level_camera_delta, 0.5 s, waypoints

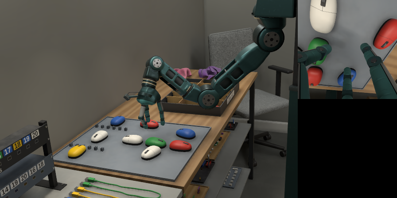R -33 617 1512, 5 99 10, 58 -11 81, 70, tips 0 -45 152, 35 20 164, -38 22 164. Base. Camera 701, -2 32 95, 100 7 0

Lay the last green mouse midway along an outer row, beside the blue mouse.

R512514425497495499500t500500500i500500500m501499500 B500500500
